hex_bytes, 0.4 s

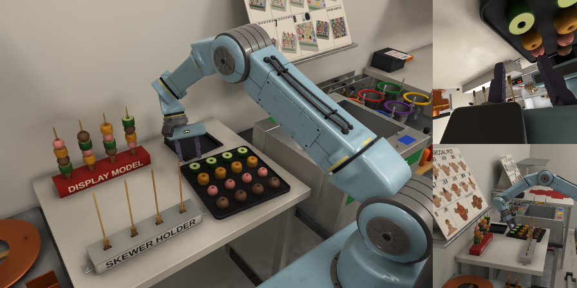R -93 595 791, 18 87 -46, 98 -12 14, 41. Base. Camera 669, 0 57 82, 100 0 0

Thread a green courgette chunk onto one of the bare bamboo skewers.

8CA8968266526133146E3800800800
